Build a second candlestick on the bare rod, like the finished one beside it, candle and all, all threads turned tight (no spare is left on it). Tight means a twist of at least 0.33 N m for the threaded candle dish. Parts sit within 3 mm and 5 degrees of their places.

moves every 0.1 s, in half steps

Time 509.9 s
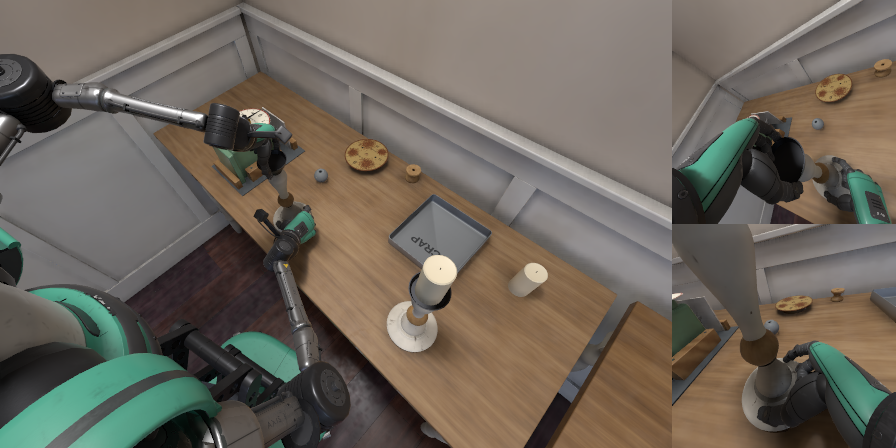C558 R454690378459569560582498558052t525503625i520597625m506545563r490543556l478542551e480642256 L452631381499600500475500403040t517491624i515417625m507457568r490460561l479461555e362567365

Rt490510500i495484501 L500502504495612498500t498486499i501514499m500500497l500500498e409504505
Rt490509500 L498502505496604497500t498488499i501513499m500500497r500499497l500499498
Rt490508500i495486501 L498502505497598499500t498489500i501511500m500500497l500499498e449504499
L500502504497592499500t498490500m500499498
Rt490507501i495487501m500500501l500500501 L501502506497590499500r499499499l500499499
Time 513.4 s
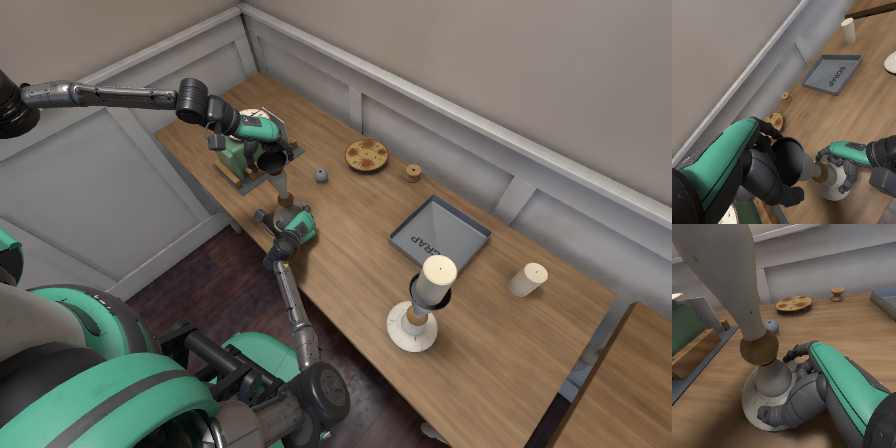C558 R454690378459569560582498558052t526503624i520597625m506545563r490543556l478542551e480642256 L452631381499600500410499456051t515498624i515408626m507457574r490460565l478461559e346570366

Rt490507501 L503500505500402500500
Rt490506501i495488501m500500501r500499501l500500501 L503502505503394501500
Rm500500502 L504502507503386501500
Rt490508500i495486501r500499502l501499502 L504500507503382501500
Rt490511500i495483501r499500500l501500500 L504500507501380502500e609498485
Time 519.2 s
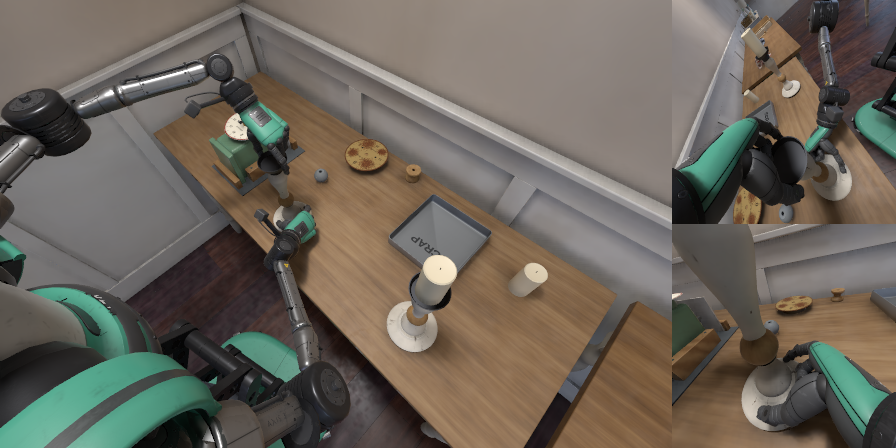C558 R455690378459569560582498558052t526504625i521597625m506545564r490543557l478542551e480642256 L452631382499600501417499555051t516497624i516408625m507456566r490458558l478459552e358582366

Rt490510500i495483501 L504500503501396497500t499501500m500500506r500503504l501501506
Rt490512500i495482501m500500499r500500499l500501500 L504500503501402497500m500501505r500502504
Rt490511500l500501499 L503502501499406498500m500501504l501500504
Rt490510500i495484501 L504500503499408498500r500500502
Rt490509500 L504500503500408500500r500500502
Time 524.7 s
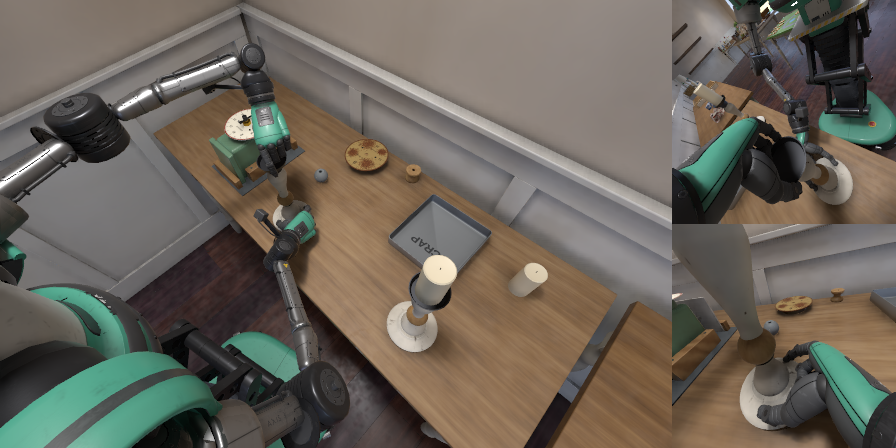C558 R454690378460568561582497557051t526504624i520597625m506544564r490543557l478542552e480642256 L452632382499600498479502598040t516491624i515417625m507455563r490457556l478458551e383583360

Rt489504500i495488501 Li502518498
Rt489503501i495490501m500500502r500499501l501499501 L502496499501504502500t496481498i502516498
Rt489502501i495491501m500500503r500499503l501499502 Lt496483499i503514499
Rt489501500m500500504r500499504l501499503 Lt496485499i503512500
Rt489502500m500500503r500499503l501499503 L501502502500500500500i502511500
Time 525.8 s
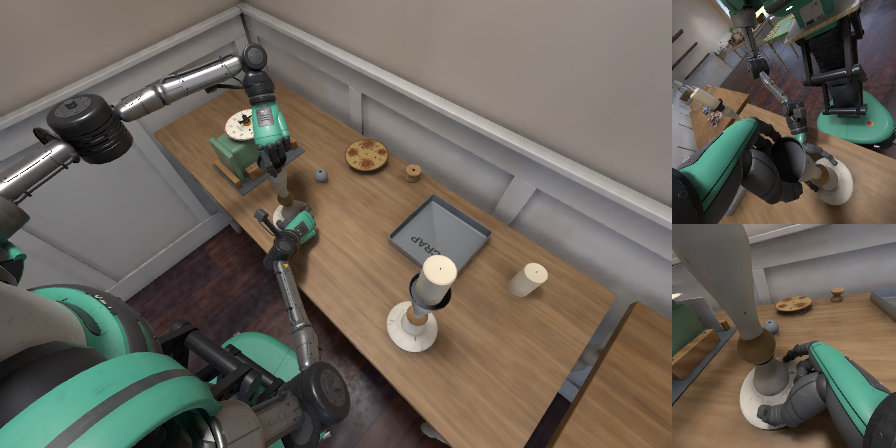C558 R454690378460569561582497557051t526504624i520597625m506544569r490541562l479540556e480642256 L452632382500600498479502598041t516492624i515417625m507455563r490457556l478458551e385583359

Rl500500499 L503496501502484503500t500501500i500499500
L503498501502460503500t500501500i500498500
Rt489502501i495490501 L501498502503434501500t499500500i500497500
Ri495491501 L498500501502410499500t501500500i500497500e376502532
Rt489501500m500499501r500500501l501500501 L498500501502394499500t501503500i500493500m500501504r500501502l500501501
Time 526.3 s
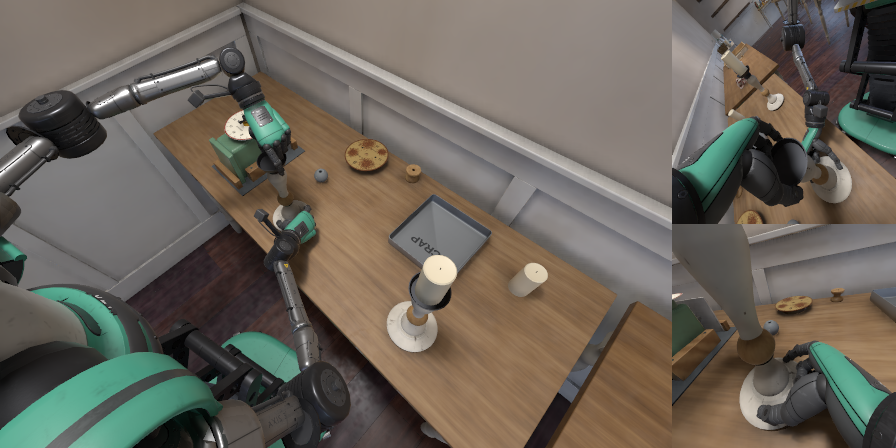C558 R455690378459569560582498558051t526504625i520597625m506544569r490541561l478540555e480642256 L452631382499600500434500575048t515497624i515413625m507455563r490457556l478458551e369583365

Rt489504500i495488501 L500498500502386499500t501503500m500502507r500502506l500502505
Rt489509500i495484501m500500498r500500499l500501499 L502498499502388499500m500502507r500501505l500501503e400470505
Rm500500497r500500497l500501498 L503500501502396499500t500500501m500500506r500501503l501502503
Rt489507500i495485501m500500497 L502500503502404499500t500499500m500499504r500500502l501502503
Rt489506500i495486501m500500497r500501497l500501498 L502500503502408499500m500499503r500500502
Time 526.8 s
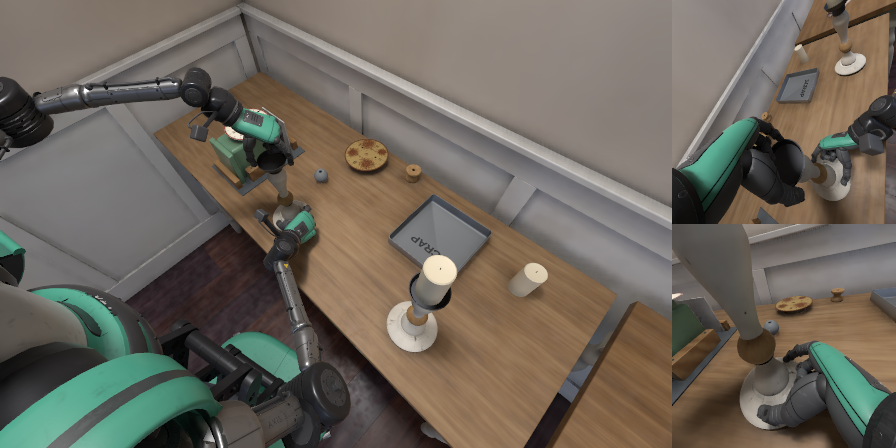C558 R454690378459569561582497558051t526505624i520597625m506544566r490541559l478541553e480642256 L452630382499600501400499493051t515499624i515408625m507457573r490459562l479461557e347576366

Rt489505500i495487501m500501498 L502500503502410499500r500500502
Ri495488501r500501499 L502502503502408499500r500500502l500500502
Rt489503501i495489501m500500501r500500501l501500501 L503502505502402499500r500500502
Rt489502501i495490501m500500502r500500502l501499502 L503502505502396499500r500500502
Rt489502500m500500503r500499502 L503500505502392499500l500499501
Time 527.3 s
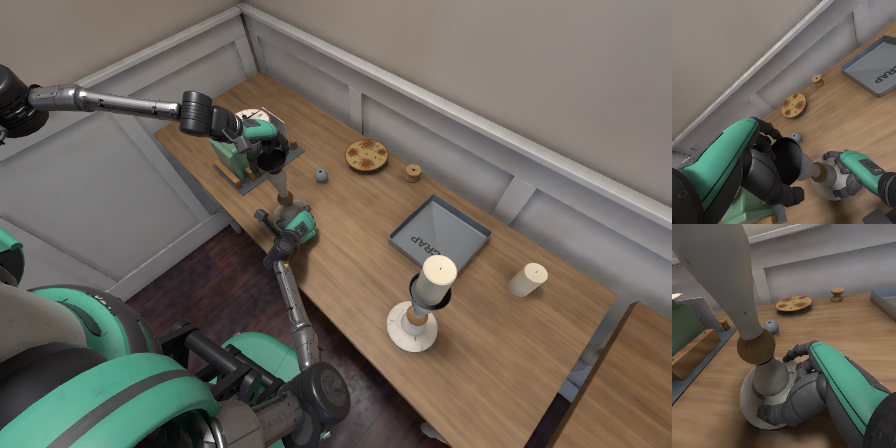C558 R455690378459569560582498558051t526505625i520597625m506544566r490542559l479541554e480642256 L452630381500600501439500421051t515498624i515408625m507456574r490459565l479462559e350570366

Rt489505500i495488501r500499502 L503500505503388501500r500501501e589492496
Rt489509500i495483501m500500499r500500499 L503502505501386502500
Rt489508500i495484501m500500497l500501498 L503500505501386502500e603500484
Rt489507500i495485501r500501497 L503502505501386502500
Rt489506500i495486501 L502502503501394502500
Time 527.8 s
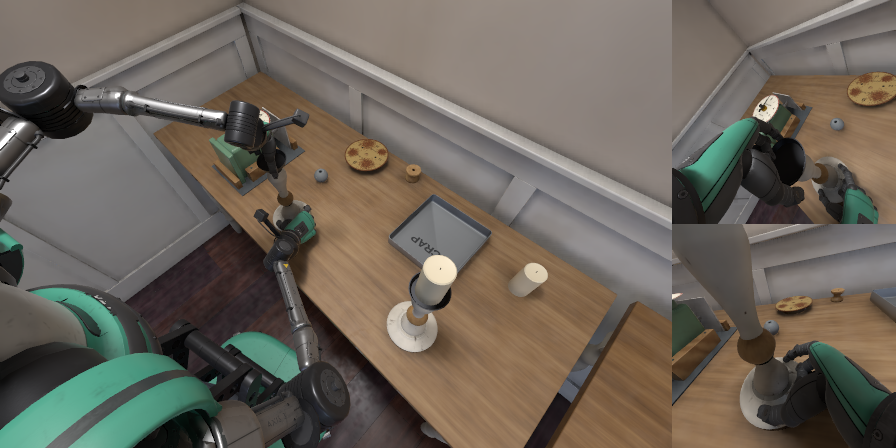C558 R454690378460569561582497558051t526505624i520597625m506544565r490542558l478541552e480642256 L452630382500600501532501405051t515498624i515408625m507456574r490460566l478461560e373570363

Rt489505501i495487501 L501504502501410502500e578506472
Rt489504501i495489501m500500501r499500501 L501504502501436502500
Rt489503501l500499501 L502500503501466502500
Rt489505500i495487501m500500502r500500502
Rt489510500i495483501m500501500r501500500
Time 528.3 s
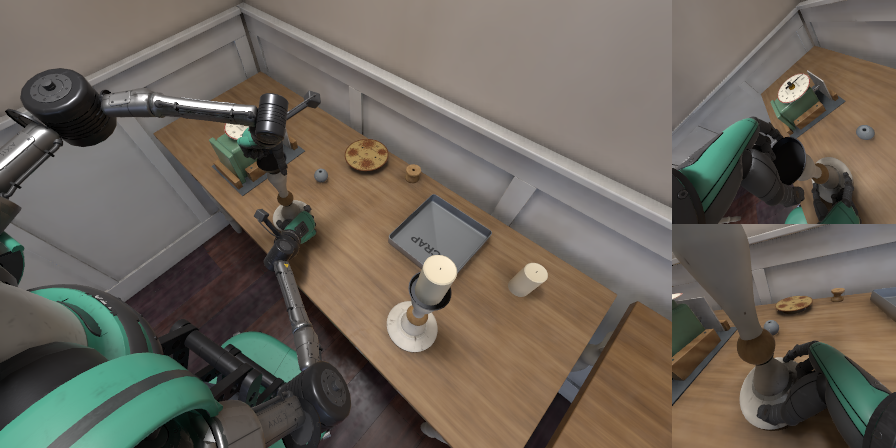C558 R455690378459569560582498558051t526505625i520597625m506544566r490542559l478540553e480642256 L452630381499600501565501424052t515498624i515408625m507456574r490460566l478461560e385572359

Rt490513500i496480501m500500499r500501499l500501499 Li500501500
Rt490511500i496481501m500500498r500501498 L501504502498502501500t500494500i500505500
Rt490510500i496482501m500500498l500501498 L500508504i500510500
Ri495483501r500500498 L501510506498504501500t500494500i500499500
Rt489509500 L502508503500508500500t500495500i500498500
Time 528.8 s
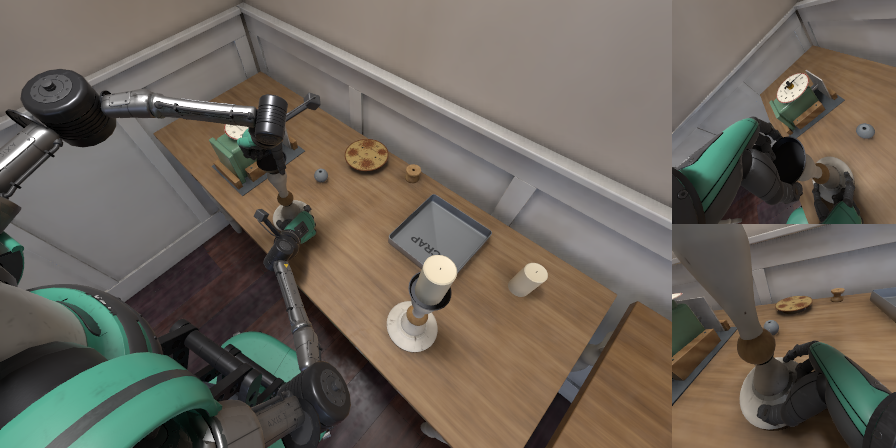C558 R454690378459569560582498558051t526505625i520597625m506545563r490543556l478542551e480642256 L452631382499600501564501423044t515492624i515410625m507456574r490460566l478461560e385572359

Rt489508500i495484501m500500499 L502504503500518500500i500504500
Rt489507500i495485501 L500502504499536498500t500490500i500515500m500500498r500499498l501500498
Rt489506500i495486501 L500504504497558499500t500483499i501522499m500500497r500500497
Ri495487501m500500501r500500501l501500501 L500504504497584499500t500480498i502521499m500500497r500500497l501500497e428478522
Rt489505501i495488501 L502502503497604499500t497479497i503522498m500500497r500500497
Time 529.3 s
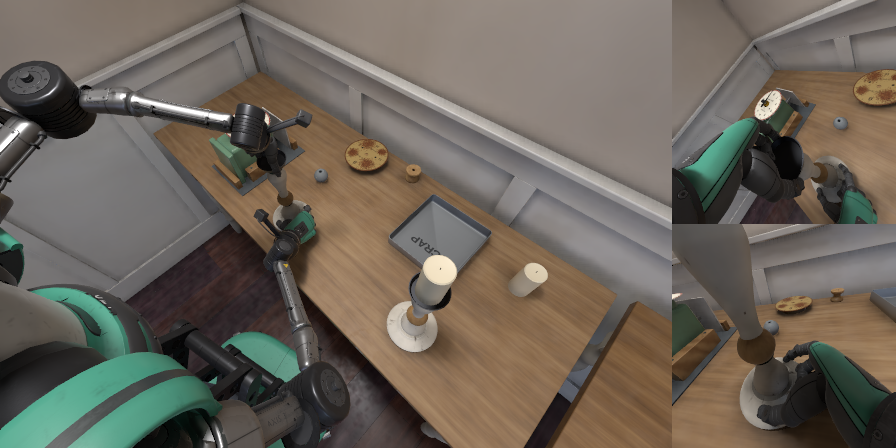C558 R455690378460569561582497557051t526504624i520597625m506545563r490543556l478542551e480642256 L452632382500600500520500402038t520488624i514415625m507456571r490460563l479461557e375570363

Rt489504501i495489501m500500502r500499502l501499502 L501500502499612498500t494480497m500500497r500500497l501500497
Rt489503500m500500503 L500498500499604498500t493482498i504519499m500500497r500500497e405492514
Rt489506500i495487501r500499502 L501496502499578498500t490485498i504516500m500500497r500500497l500500498
Rt489510500i495483501m500499500r499500500 L499496503499554498500t488489499i503514500m500500497r500500497l500500498
Rt489509500i495484501m500500498r499501499l500501499 L497496504499542498500t486491499i503513500m500500497l500500498
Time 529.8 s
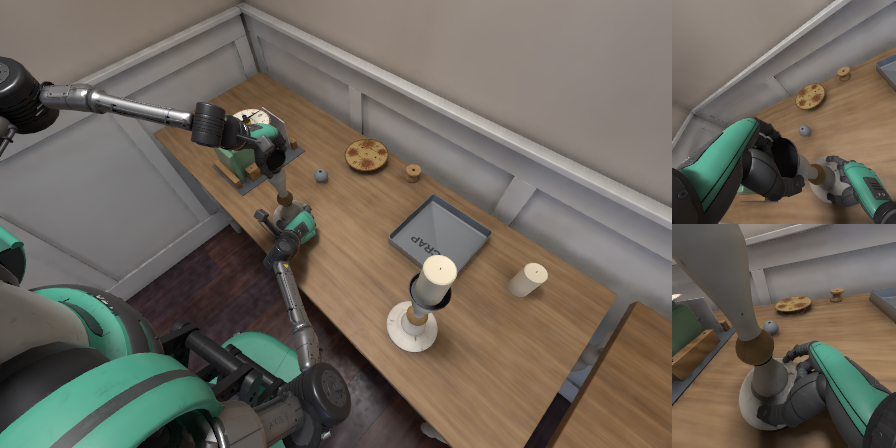C558 R455690378460568561582497557051t526504625i520596625m506544566r490542559l479541553e480642256 L453632381501600501456501410035t522486624i515416625m507456566r491460559l479461554e357568366

Rt489508500i495486501r500501498 L495498507499538498500t489494499i502509500m500500497r499499498l500499498
Rt489506500i495489500 L494498510497538499500t490497499i501506500m500499498
Rt489504500i495491500 L493498513497538499500t493497499i500504500r500498499l500499499
Rt489503500i495492500m500500502r500500501l500499501 L497498511497536499500t494494499i500505500m500500501r500498500l500499500
Rt489502501i495493501m500499503r500499503l501499502 L500498509499532498500t494488499i501509500r500498500
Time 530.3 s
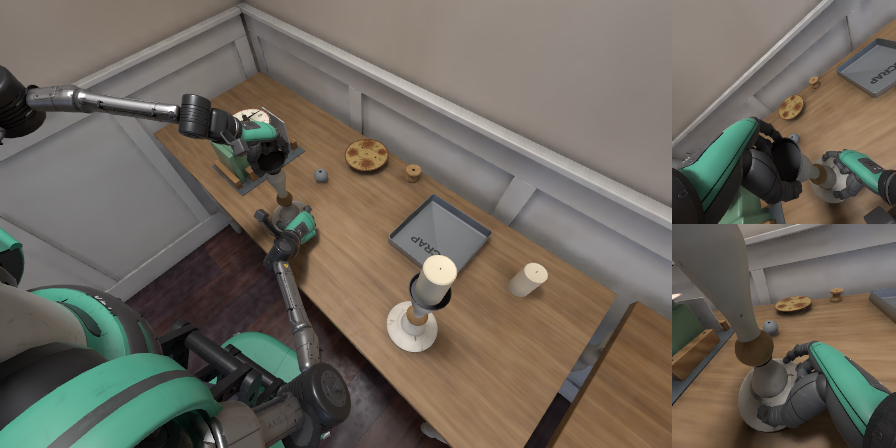C558 R455690378460569561582498557051t526504624i520595625m506544565r490542558l478541552e480642256 L452632381501600500427501431040t515490624i516415625m507456564r490458557l478459552e349570366

R498532497t489501501i495494501m500499504r500499503l501499503 L502500508497532499500t497483498i501514499m500499500r499499499l500499500
Rm500499503r500499503l501499503 L502500508498532501500t497482498m500499499l500499499e486500499
Rt489501500m500500503r500499503l500499503 L500500512498532501500t497486499e487490498
R499532498t490505500i496489501l500500501 L500498512499530498500t495488499i501509500e492488498
Rt490510500i496485501m500501498r500500498l500501499 L501500511499536498500t493491499i501507500e490496499
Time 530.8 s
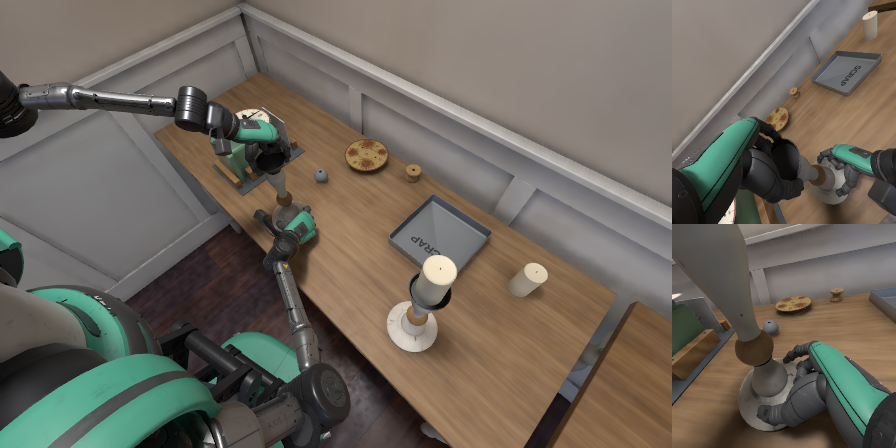C558 R454690378460569561582497557050t526504625i520595625m506544570r490541562l479540556e480642256 L452632381501600500412501453038t519489624i515417625m507455563r489457556l478458551e346569365

Rt490509500m500500497l501501498 L501500511498554501500t492492499i501505500
Rt489508500i496486501m500500497l500501498 L501500513498572501500t492493499
Rt489506500i496487500m500500497r500501497l500501498 L502500515497584499500t493496500i500501500e505550504
Rt488505500i496489500 L503500514497590499500t494498500i500499500m500501502r500500501l501501501e524568505
Rt488503500i496491500l500500499 L504500511496596500500t496497500m500501503r500501503l501501502
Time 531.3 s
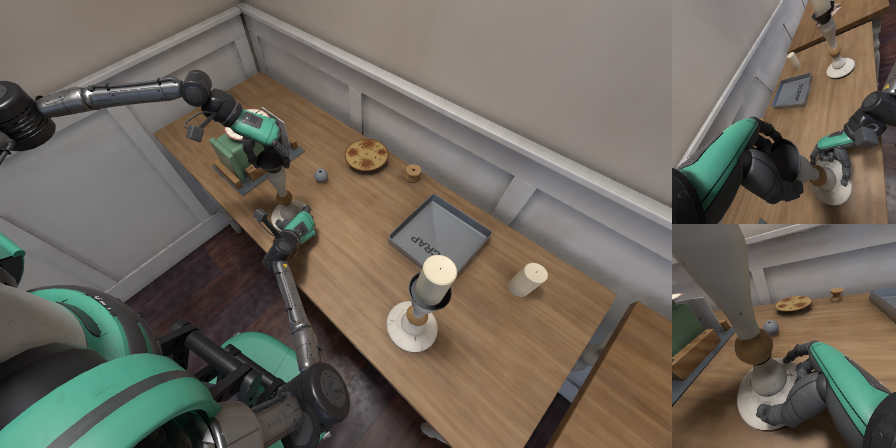C558 R454690378460569561582498557050t527504624i520595625m506544565r490542558l478541553e480642256 L451632381501600500402501518041t517492624i516417625m507455564r490458557l478459552e347578366

Rt488502500i496492501m500500501r500500501l500499501 L505500509496602500500t496492499i500502500l501501502
Rt488501500i496493501m500500503r500500502 L507500505496610500500t496484499i500507500r500500501
Rm500500504r500499503l501499503 L510498501496614500500t497477498i501512500m500500499r500499499l500500499
Rt489500501i496494501m500500504r500499503 L510498501496612500500t496480498i501513499m500500498r500499498e641494474
Rr500499503l501499502 L509496500497598502500t495483498i501513499m500499497r500499498l500499498e633480463
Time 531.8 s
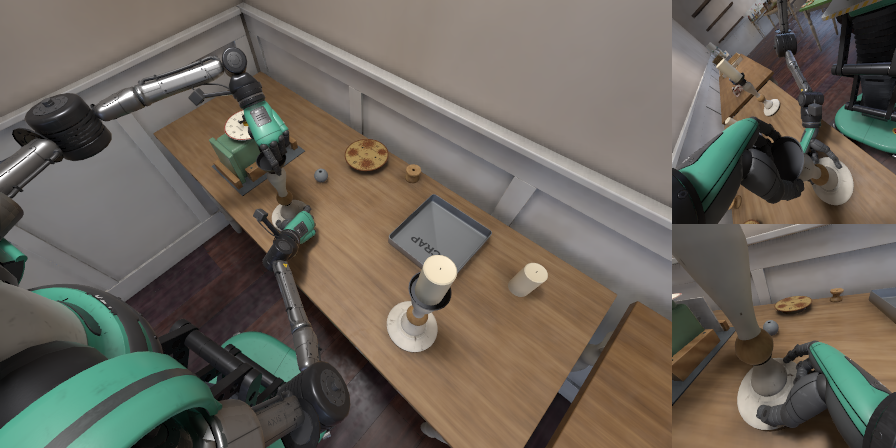C558 R454690378460569561582498557052t527503624i519596625m506544569r491541561l479540556e480642256 L451632382501600498456502590038t519489624i515417625m507456565r490457557l478459552e371585364

Rt488500500m500500502l500500502 L508494498498576501500t493484498e611480461
Rt487502500i496491501m500500502r499500502l500500502 L506496499498546501500t492487499i502510500
Rt488508500i496486501m500500501r499500500l500500501 Lt491490499i501507500r500500499
Rt488512501i496481501m500500497r500501498l500500498 Lt492494499i500503500
Ri496482501r500500497 Lt493496500i500501500
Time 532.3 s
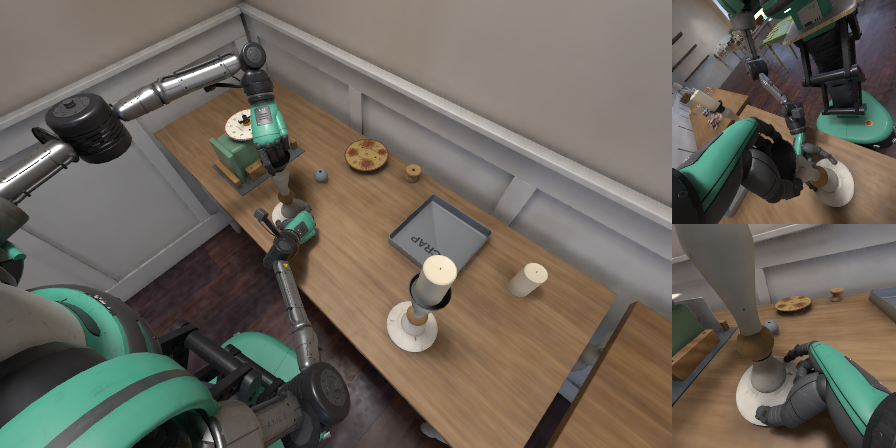C558 R455690378460569560582498557053t528503624i519598625m506544569r490541562l478540556e480642256 L451632382501600498481502598037t518488624i516419625m507455563r490457556l478458551e385582359

Rt488510501i496483501m500500497r500500497l501501498 L504502503500500500500t494498500i500499500m500501502r500500502l501501501
Rm500500497r500500497l501501498 L505502504t495497500m500501503r500501503l501501502
Rm500500497l501501498 Lm500501503l501501502
Ri496484501m500500497r500501497l500500498 Li500503500m500500502l500500502
hold
Rm500501498l500501498 L506498499t498496500i500502500
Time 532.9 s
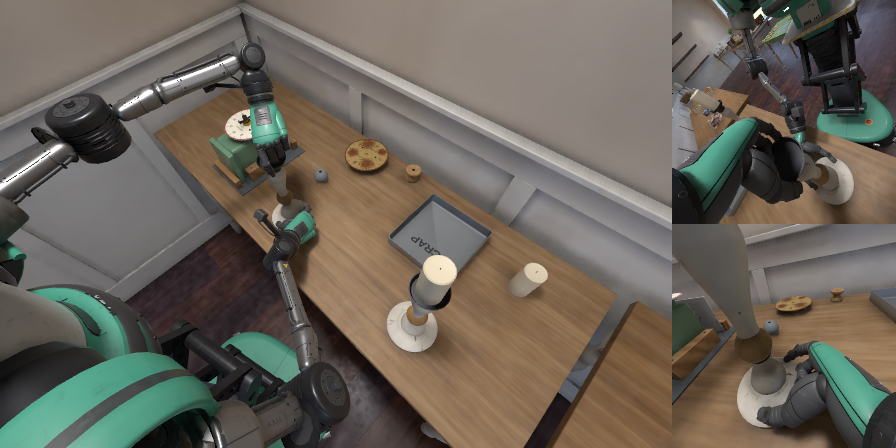C558 R454690378460569560582497557053t525502625i520597625m506544564r490542557l479541553e480642256 L451632383501600498481502598041t516491624i517415625m507456567r490458559l478459554e385582359

L509498495499496503500t499499500i499500500l500500499
Rt491511500i496483501r500501499l500501499 L510496494499486503500t499500500i500499500m500500499
L509498495499464503500t499500500i500498500
L507498496499440503500t499499500i500497500
L503498496501418502500t499499500i500497500e391502531
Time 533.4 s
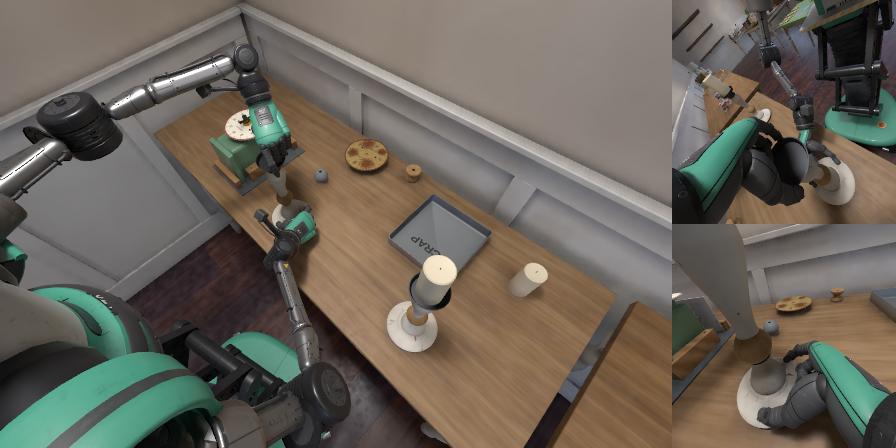C558 R455690378460569560582497558054t525501624i520597625m506545563r490542556l478542551e480642256 L452632382500600499459501591048t515497624i516413625m507456566r490458559l478459553e376583363

Rt491509500i496486501 L503498496501404502500t501501500i500495500m500501502r500501502l501500501
Ri496487501 L502498495501398502500i499496500m500501505r500502503l501501504e388484516
Rt491507500i496488501m500500501r500500501l500499501 L503500494501400502500m500500506r500502503
Rt491506501i496489501m500499502r500500502 L506500494500414500500t502497501m500500505r500501503l500500503
Rt490504501i495490501m500499503r500499503l501499502 L508500498500434500500t501496501m500500503l500500502
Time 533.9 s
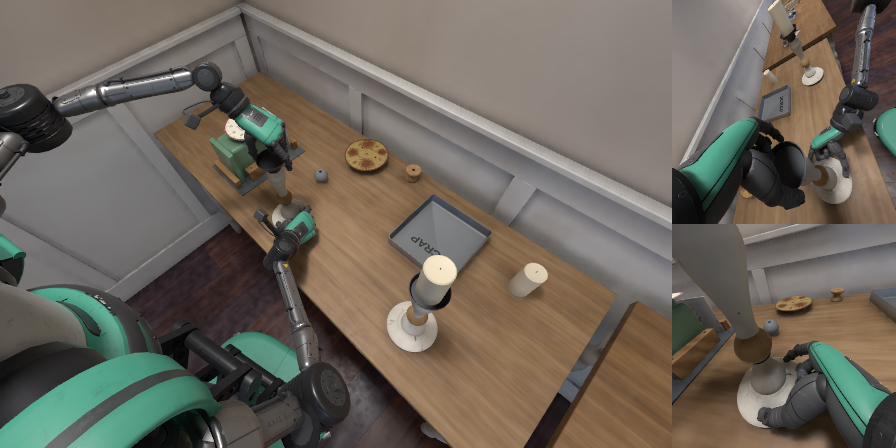C558 R454690378460569560582497558054t525502624i520597625m506545564r490542557l478541552e480642256 L452631382499600501405499532054t514502624i515408625m507456572r490460563l479460557e352580366

Ri495491501m500499504r500499503l501499503 L506500499498462501500t502495501m500500502r500500502l500500502
Rm500500504r500499503l501499503 Lt502494501r500500502
Rt491507500i496487501m500500502 Lt502493501
Rt491510500i496484501m500500499r499500499l500501499 Lt502492501r500499501l500501501
R499522498t491511500m500500497r500500497l500501498 L504502503t501492501r500499501
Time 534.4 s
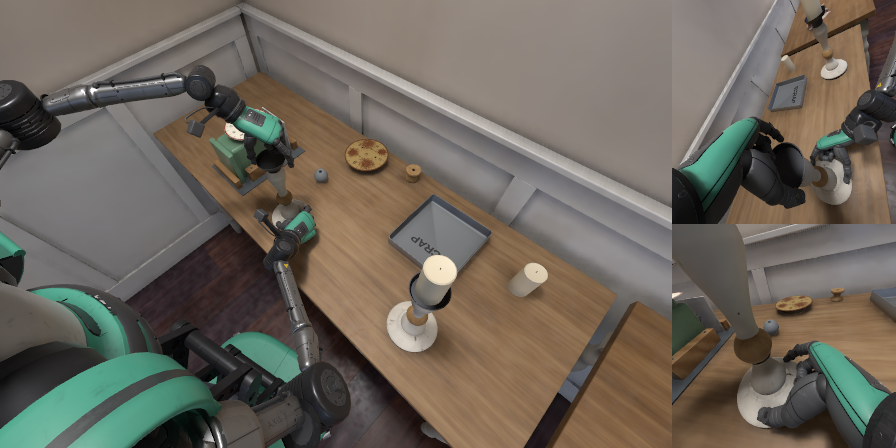C558 R454690378459569560582498558053t525502624i520597625m506544568r490541560l479540554e480642256 L452631382499600501401499516054t515501624i515408625m507456574r490460565l478461559e349578366

R500498500t491510500i496485501m500500497 L499504507t501492501
R497478504t491508500i495486501m500500497r500501498l500501498 L498506513t501492501l501500500
R494478510t494504500i497490501m500501499 L496506514t500492501e500496500
R490486515t497497500i498499500m500500503r500500503l501499502 L496502509
Rt499493500i499506500m500499510r500498509l501498507 L497500504t498495500
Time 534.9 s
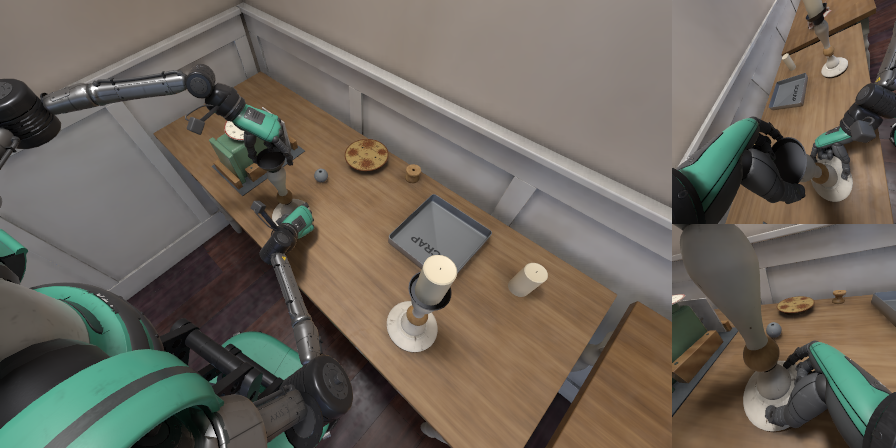C558 R453686380459570558582500558043t515507625i515587626m506544567r490541560l479540554e481641258 L451631384499600500401499516048t517496625i515408625m507456574r490460566l479461560e348578366

R497498504i499506500m500499508
Ri500503500m500500505l500499504 Lt497498500
Rr500500501
L500500500500500500500t498499500
R500504500 Lt498499500
R500510500 Lt498500499
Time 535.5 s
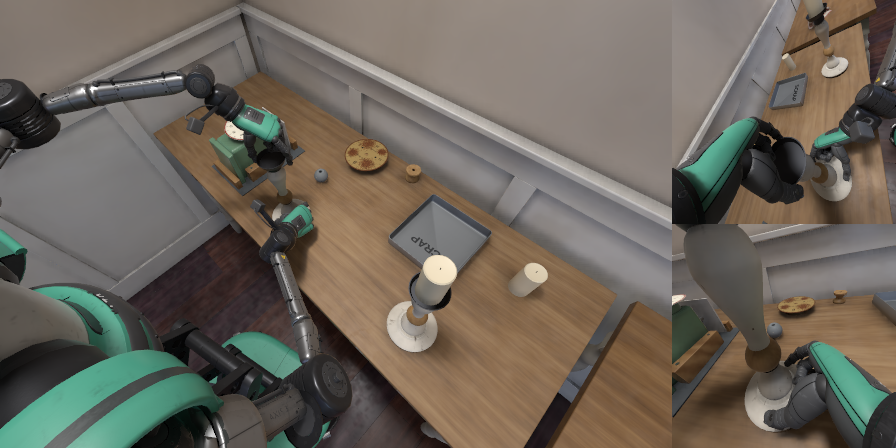C558 R453686380459571558582500558050t515502624i515592626m506543574r490540566l479539559e481641258 L451632384499600500401499516048t515495625i515408625m507456574r490460566l479461560e348578366

R500514500
R500516500 Lt499501499
R499516498i500499500
R499518498 Lt500501500
R499518498i499497500 Lt501501501
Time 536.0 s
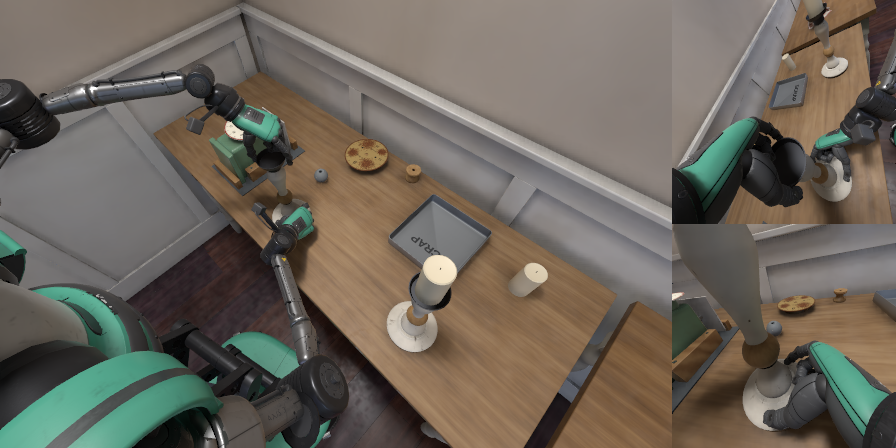C558 R453688380459570559582499558051t516502624i517594625m506543574r490540566l479539559e479642258 L451631384499600500401499516050t514497624i515408625m507456574r490460566l479461560e348578366

Ri498496500
Rt498501500i497495500 Lt501501500
Rt497501500
Ri497494500 Lt500499500i499502500
R499520498i496494500 Lt500495500i499505500
R499524498t496502500i496493500 L499500503500502500500i500505500
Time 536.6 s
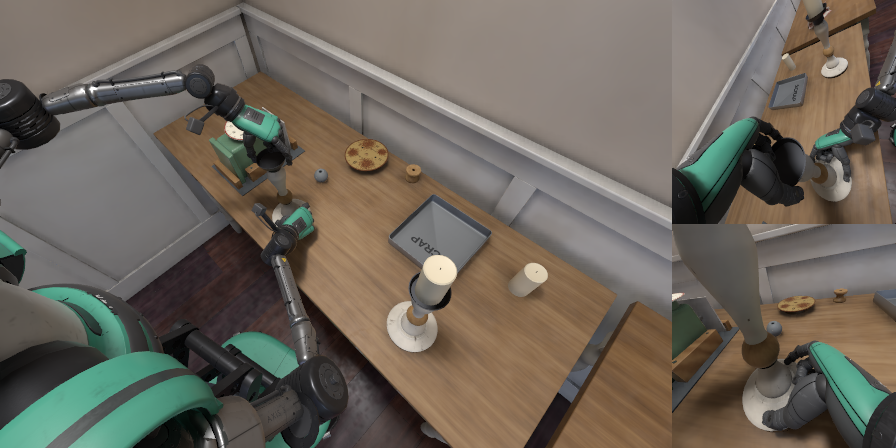C558 R453688380459570559582499558053t517501624i517594625m506543574r490540566l479539559e479642258 L451631384499600500401499516048t515497624i515411625m507456574r490460566l479461560e348578366

R499526498t496503500 Lt500495500i500505500
R498528497i496492501 L500500504500502500500t500501500i500505500
R496530497t495504500 L503500505500502500500i500505500
L502502503498504501500t501489500i501510500m500500499r500500499l500500499
R499532498t494504500i495491500 L500502504t501474498i502521498m500500497r500500497l500500498
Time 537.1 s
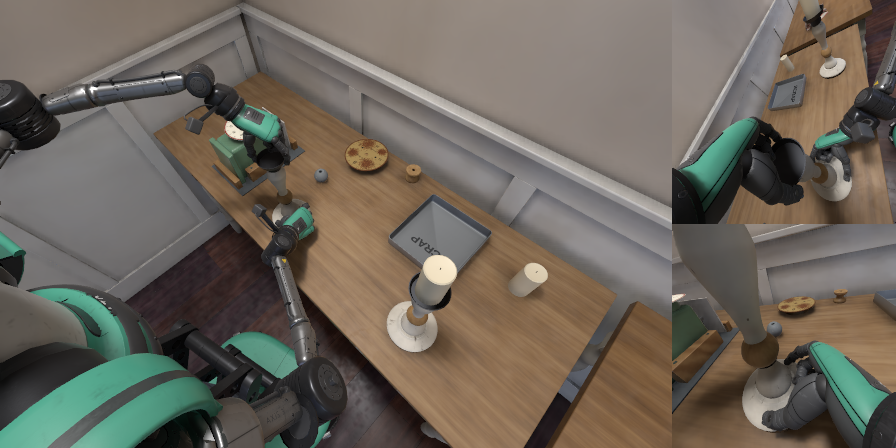C558 R453688380459569560582498558053t517501624i517593625m506543574r490540566l479539559e479642258 L451631384499600500402499519044t515495624i515416625m507456574r490460566l479461559e349578366

Rt494505500 L500502504500504500500t502463494i504532494l500500497
Rt493505500i495490500 L502500503500506500500t501466494m500500497r500500497
Rt493506500 L502500503500512500500t501466493i504534492m500500497r500500497l501499497
Rt493507500 L504500503500524500500t500467494m500500497r500500497
Ri495490501 L504498503498532501500m500500497r500500497l501499498
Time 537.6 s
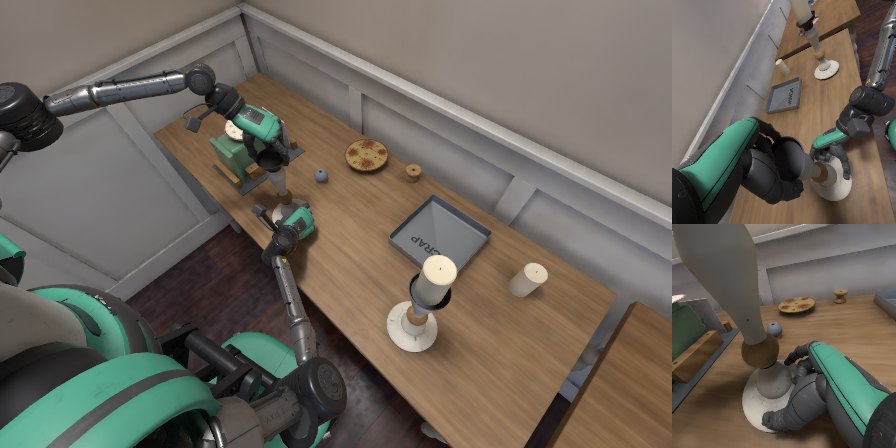C558 R453688380460569560582498558053t517500624i516593625m506543574r490540566l479539559e479642258 L451632384500600501404500527039t518490624i515417625m507456569r490460561l479460555e350579366

Rt492508500i495489501 L504498503498530501500t497467494m500500497r500500497l500500498
L503498501498522501500
Rt491509500 L502498503500518500500t494467494m500500497r500499498l500500498
R498534497 L503498505500516500500
Rt491509500i496488500 L503496505500516500500t492467494m500499498r500499498l500499499
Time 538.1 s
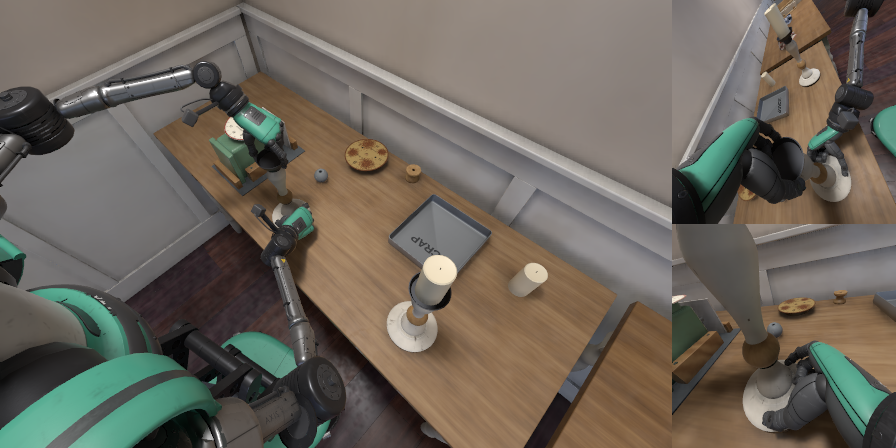C558 R453688381460569560582497557053t516501624i515593626m506543574r490540566l479539559e478642258 L451632384500600500410500543038t522489624i515418625m507456564r490459558l479460552e353581366

Ri496487500 L502502503500498500500
Rt491510500 Lt490468494m500499499r499499499l500499499
Rt490510500i496486500
hold
Rt490510500
R500530496t489508500i496487501 Lt496479497i503522497r500499500
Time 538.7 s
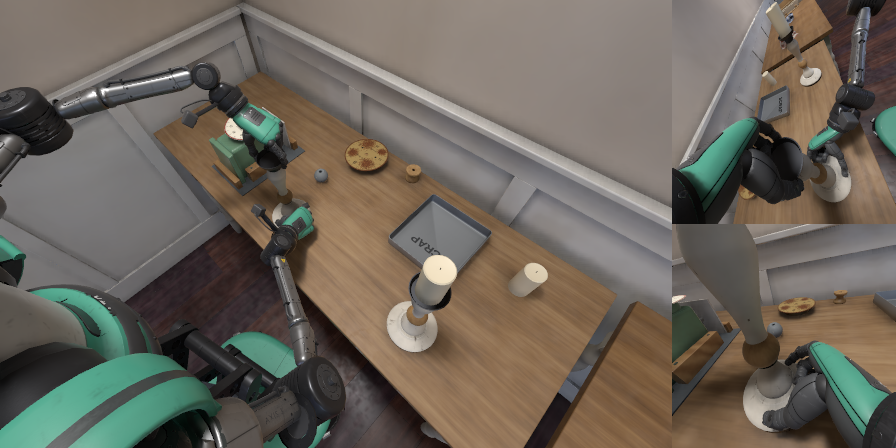C558 R453688381460569560582497557052t516501624i515593625m506543574r490540566l479539559e478642258 L450632384500600501409500541038t519489624i515418625m507455563r490458556l478459551e352582366

R501516497497500502500 Lt499495500i501505500r500499500
R502506499500500500500 Lt500501500i500499500r500501500
Ri498487500 Lt499501500i500499500r500501500
R504504495 L502500503t498501500i500499500
R508488486t493507499i500491500 Lt498501500i500498500
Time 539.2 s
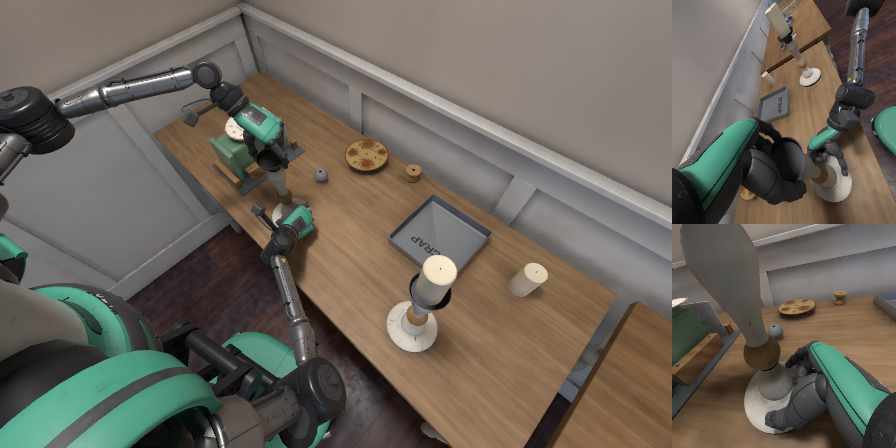C558 R453687381460568561582497557049t512502625i512589625m506543574r490540566l479539559e479642258 L451632384500600500409500542043t521493624i515416625m507455563r490458556l478459551e353581366

R516466475 Lt497505500i500493500m500501503r500501502l500501501
R532440459t498502499i500498500e552482462 Lt495511500i500488500m500501507r500502503l500502505
R550428466496496497500t506494501i501507500 L500492500t496512500i500489500m500502507r500501506l500501504
R562440513487488493500t508493501i502510500 L499468498t497507500m500500506
R566456566480482488500i502509500 L491448500t499501500m500500505r500501503l501500502
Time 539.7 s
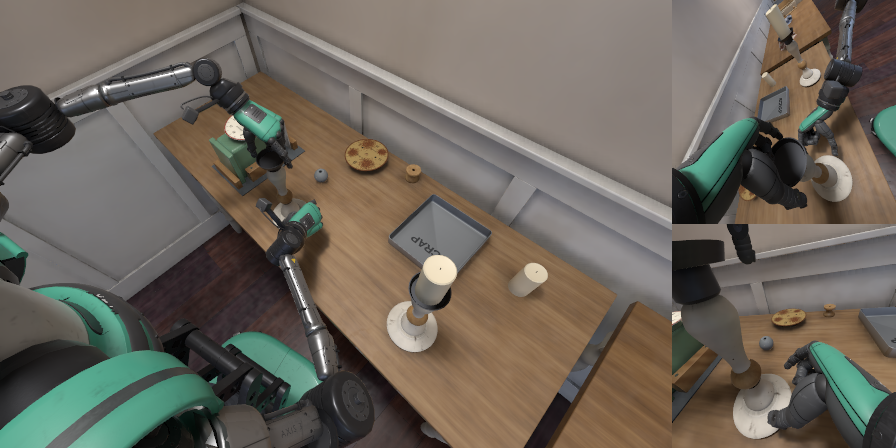C558 R461676374460570559581498559046t510504624i513587626m506543574r490540566l479539559e491637253 L451631384500600500409500542061t516505624i515403625m507457570r490460561l478460555e353581366

R573464594476478486500t503498500 L464446506r500500502
R577466597475478484500e526418605 L434458509r500500502l500500502
R584458586475480484500t501499500 L408482508r500500502l500500502e416490489
R590448571477482483500 L393504505r500500502e406498483
R597440551479482482500 L388524500498500501500l500500502e401508475
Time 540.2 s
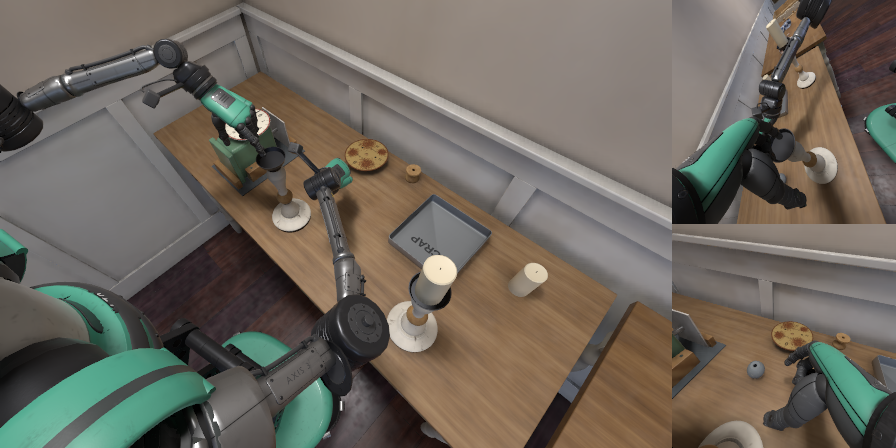C558 R483665397462586533568503573053t515501625i515593626m506543574r490540566l479539559e496617278 L434622386500600501409500542061t515505624i515402625m507457574r490461565l478460558e337577365

R599438534481484483500 L392538498r500499501
R603432516485488485500 L396546498l501500501
R601434497486492487500 L397554495
R599432481488496486500 L399556492l501501500
R598434466491498489500 L403556490
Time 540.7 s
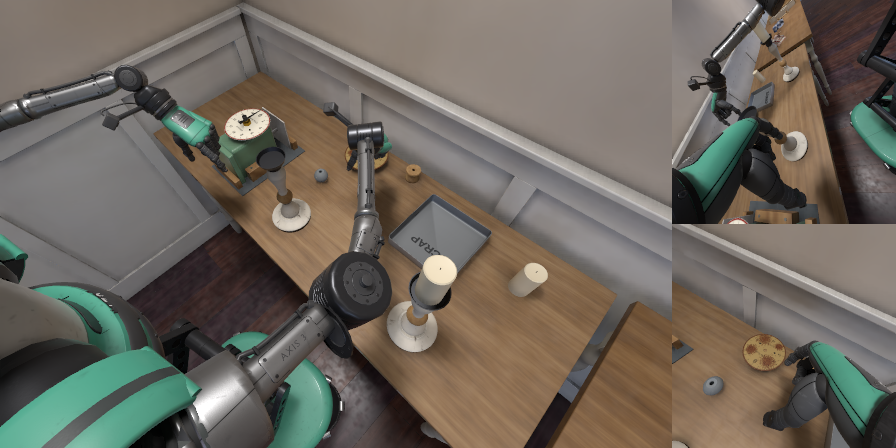C558 R509648399470594517561505579053t515500625i515593626m506543574r490540566l479539559e498601287 L407634385500600501409500542061t515505624i515402625m507457574r490460566l479461559e315581355

R595438452494502490500 L412552489
R594442443495504491500 L426544491
R590446436497506495500 L447532491
R587452431498508497500 L465522494
R586458425499510498500
